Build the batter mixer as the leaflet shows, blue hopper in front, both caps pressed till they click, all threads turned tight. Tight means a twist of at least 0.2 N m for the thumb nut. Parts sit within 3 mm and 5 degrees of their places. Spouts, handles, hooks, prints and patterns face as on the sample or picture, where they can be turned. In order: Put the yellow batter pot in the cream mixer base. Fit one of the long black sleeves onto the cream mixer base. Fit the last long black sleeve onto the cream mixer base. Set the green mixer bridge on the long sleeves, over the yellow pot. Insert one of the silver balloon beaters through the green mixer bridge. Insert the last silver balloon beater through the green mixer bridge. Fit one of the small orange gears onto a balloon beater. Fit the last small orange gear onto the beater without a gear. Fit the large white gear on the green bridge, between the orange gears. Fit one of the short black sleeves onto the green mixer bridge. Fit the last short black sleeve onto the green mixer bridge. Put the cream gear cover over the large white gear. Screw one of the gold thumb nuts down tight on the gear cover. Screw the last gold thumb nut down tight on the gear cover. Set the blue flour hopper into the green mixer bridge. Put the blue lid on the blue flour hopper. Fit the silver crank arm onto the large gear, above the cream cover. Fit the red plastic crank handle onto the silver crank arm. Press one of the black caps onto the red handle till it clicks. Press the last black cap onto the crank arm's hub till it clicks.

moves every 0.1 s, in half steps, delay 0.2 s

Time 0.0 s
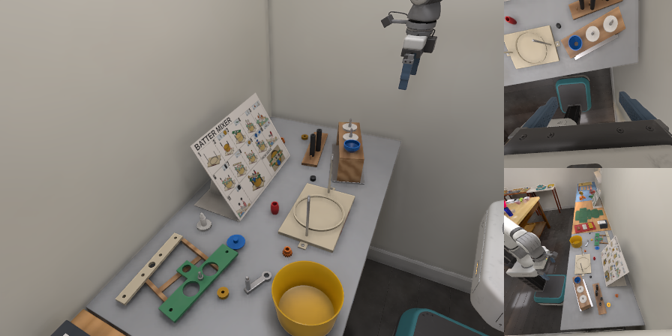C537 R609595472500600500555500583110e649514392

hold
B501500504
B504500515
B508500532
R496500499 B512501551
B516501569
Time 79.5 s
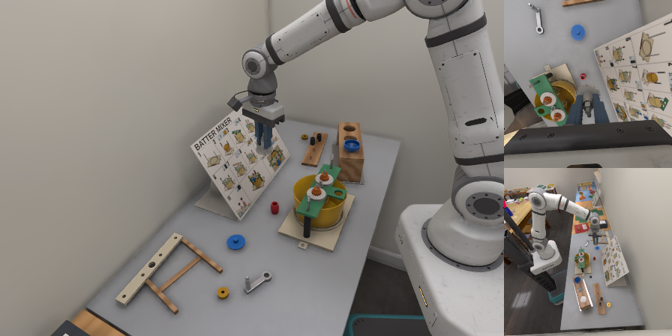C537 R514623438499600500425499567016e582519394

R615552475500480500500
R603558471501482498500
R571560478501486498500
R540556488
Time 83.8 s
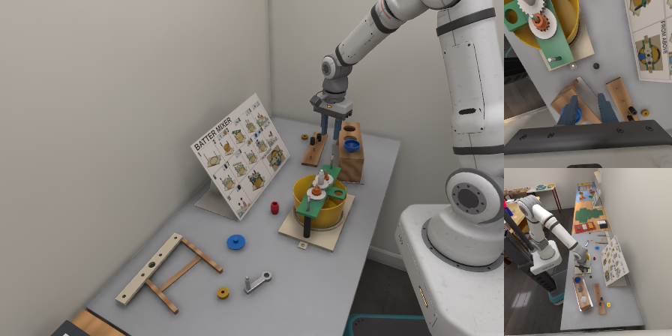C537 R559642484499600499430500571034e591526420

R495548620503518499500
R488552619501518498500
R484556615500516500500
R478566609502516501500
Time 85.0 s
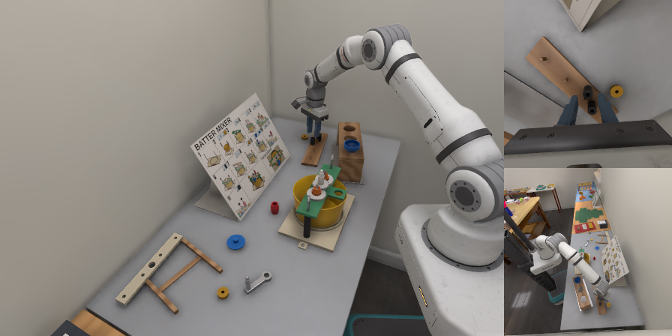C537 R554670531500600501449499586034e582565456

R500524500
R500528500
R499522502500500500465
R498514499
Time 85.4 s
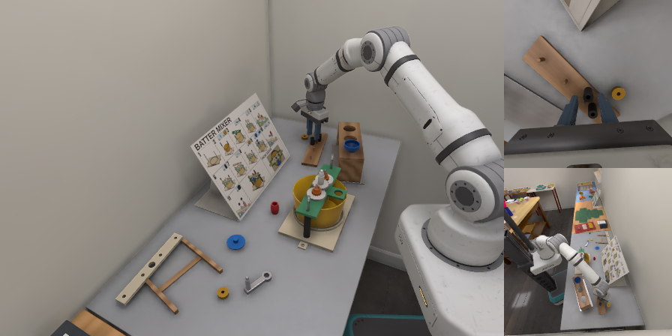C537 R554674531500600501449499586034e582567457

R498508499
hold
hold
hold
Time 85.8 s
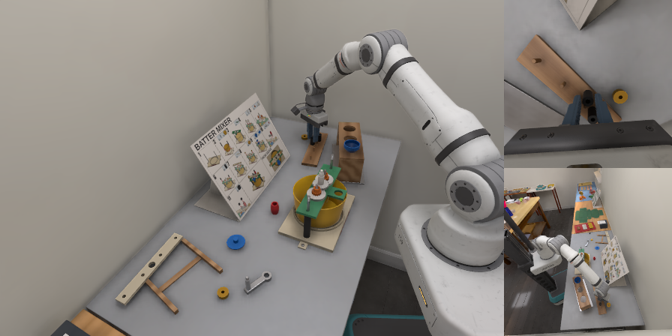C537 R554676531500600500449500586019e581569458

hold
hold
R501468498
R498436492500502500500
R493412461500506500500
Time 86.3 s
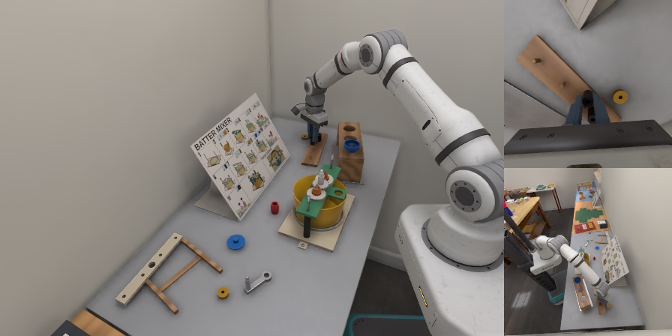C537 R554672531500600501449499586018e582567457

R486410425500508500500
R482414400500510500500
R481426387498512499500
R478436380498514499500
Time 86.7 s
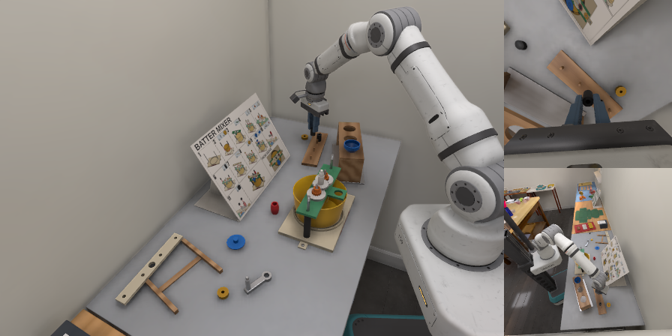C537 R551656518500600501454498589018e583549444

R478442378498514499500
R478446373497514501500
R478450373497514501500
R477454372498516499500
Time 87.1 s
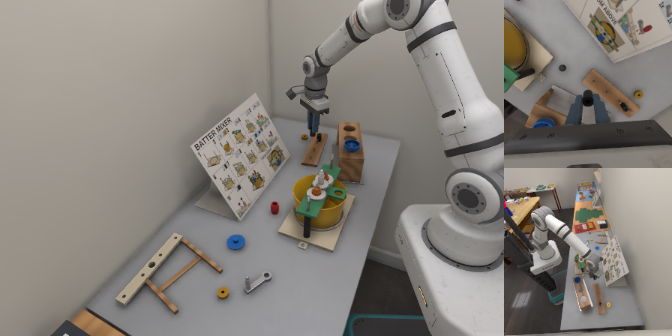C537 R547643492500600501463499593018e584532425

R476458369498516499500
R476460369497516501500
R478462370499516502500
R476466369500514500500
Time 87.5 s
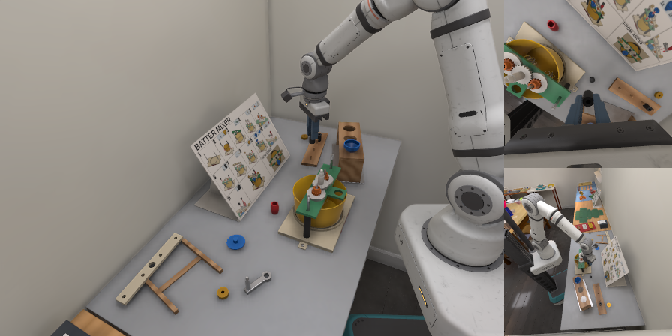C537 R542634464500600501474499596018e588521406

R476472366498514499500
R476476366497514501500
R476482366497514501500
R476494366497512501500
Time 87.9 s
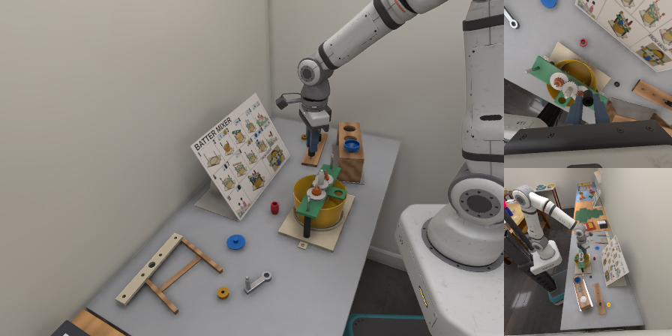C537 R537628437500600501484499599018e595515389

R476510374498510499500
R482530407498508499500
R490542444497506501500
R495538475
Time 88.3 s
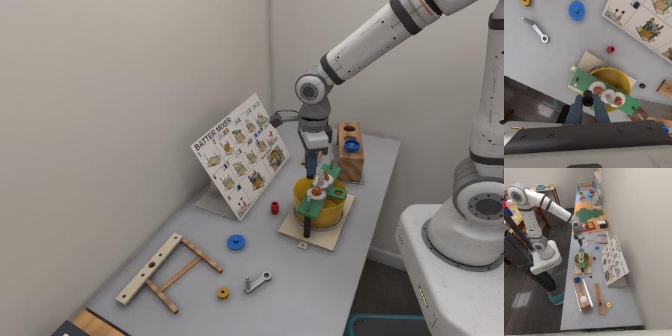C537 R532631410500600501492499600018e597513381

R498524492
hold
hold
hold
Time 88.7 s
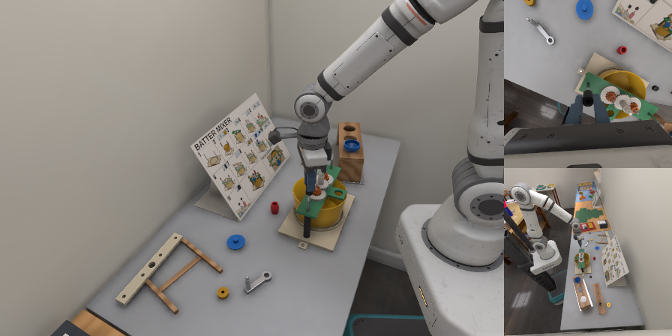C537 R531635408500600500493500600018e594514381

R500502500
R498506499
R500508500
R500510500
R500510500502500501500
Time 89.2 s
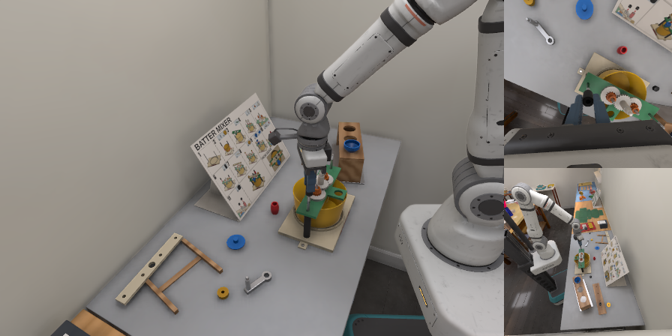C537 R531636408500600500493500600018e593514382

R500512500503500499500
R500510500503500499500
R498510499504500501500
R499510497504500501500
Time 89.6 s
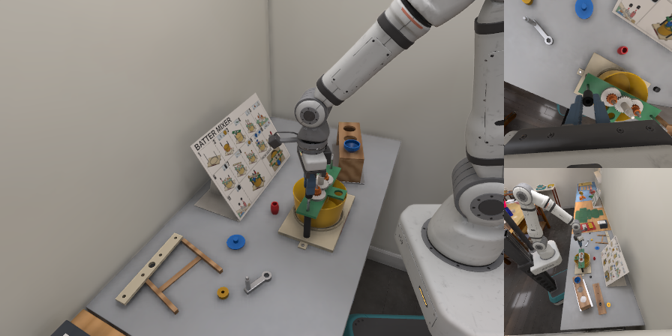C537 R531638408500600501493499600018e592514382

R499510497504500501500
R501512498
R501512498
R501512498
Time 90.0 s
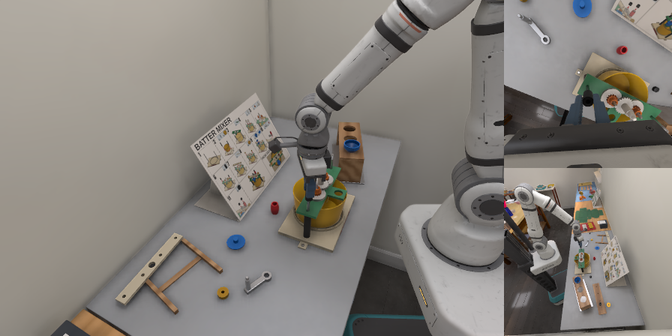C537 R531641408500600505493495600018e590515382

R499508497
hold
hold
R500508500496500499500
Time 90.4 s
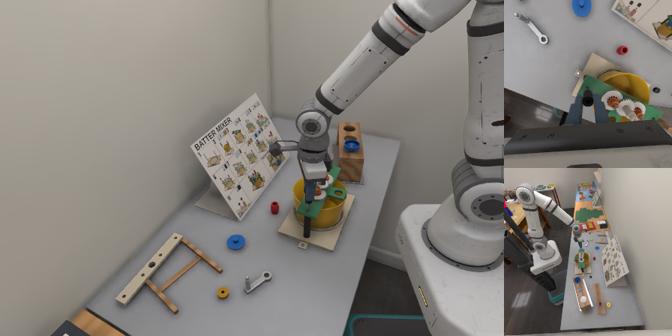C537 R531642408499600505493495600018e589515383

R499516502491500499500
R499526502493500500500
R500532500
R500530500
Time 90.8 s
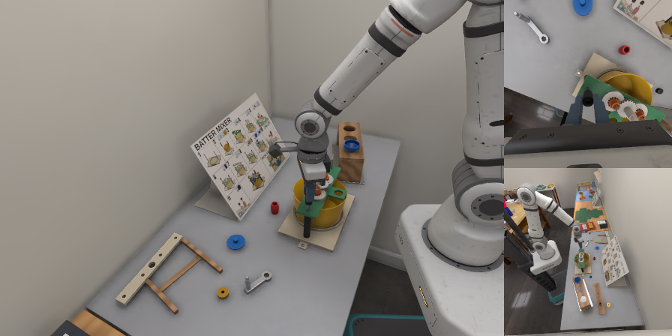C537 R531646408500600501493499600018e586516385

R500524500
R500514500
R500504500500500500513
hold
